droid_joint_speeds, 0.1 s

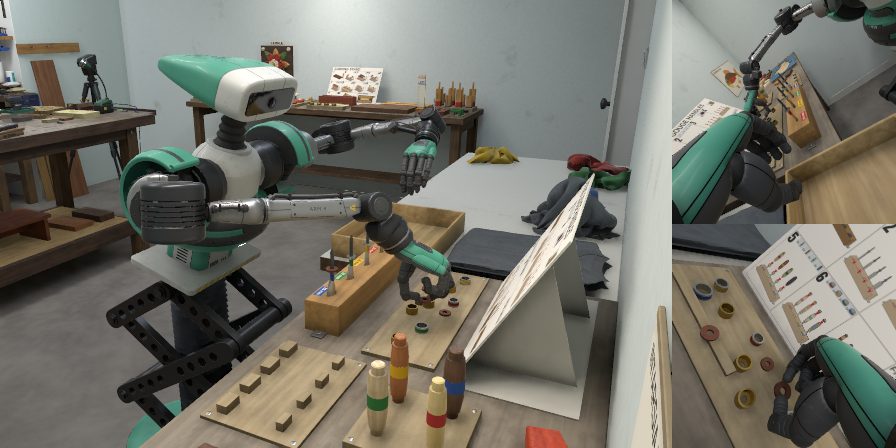R joints 123 46 -106 102 82 -49 31, 609 -98 45, 2 2 -100, 86 51 3, 8, tips 17 28 107, 18 60 108, 6 43 71, -10 41 63, -21 39 57. L joints 71 91 -41 106 147 -81 -68, 428 291 149, 3 -34 -94, -8 94 -34, 34, tips 15 -22 125, 21 -71 125, 4 -71 126, -12 -72 122, -27 -74 109. Torso joints 134. Base. Camera 901 -1038 524, -43 84 -32, 89 45 0

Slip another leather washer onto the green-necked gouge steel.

[0.28, 0.27, 0.21, 0.46, 0.27, -0.37, -0.08, 0.93, 0.000, 0.000, 0.000, 0.000, 0.000, 0.000, 0.000, 0.000, 0.000, 0.000, 0.000, 0.000, 0.000, 0.000, 0.000, -0.03, -0.03, -0.03, -0.02, -0.03, 0.02, -0.03, 0.64, 0.000, 0.000, 0.000, 0.000, 0.000, 0.000, 0.000, 0.000, 0.000, 0.000, 0.000, 0.000, 0.000, 0.000, 0.000, 0.013, 0.000, 0.000, 0.00]
